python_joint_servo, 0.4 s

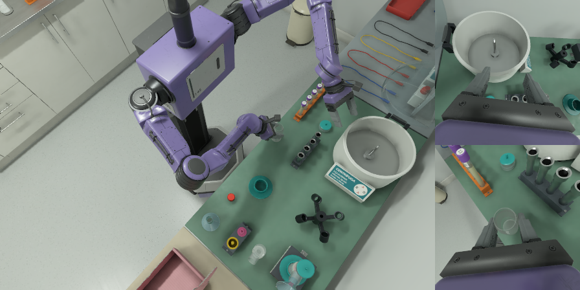R joints 85 20 65 114 20 47 54, 410 109 71, 36 58 -73, 85 -53 0, 45. L joints 126 56 45 112 54 44 45, 612 237 226, 68 -15 -72, -22 -98 0, 72. Torso joints 828. Base. Camera 645 -454 1202, -32 28 -91, 76 65 -7
right.servo_j([1.488, 0.348, 1.135, 1.986, 0.345, 0.821, 0.937])
right.gripper.move(0.045)
left.servo_j([2.197, 0.980, 0.784, 1.948, 0.939, 0.763, 0.794])
left.gripper.move(0.072)
torso.move(0.828)
base.move(0.000, 0.000, 0.000)

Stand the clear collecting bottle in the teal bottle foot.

right.servo_j([1.582, 0.400, 1.165, 2.069, 0.424, 0.874, 0.928])
right.gripper.move(0.043)
left.servo_j([2.198, 0.980, 0.784, 1.949, 0.938, 0.764, 0.795])
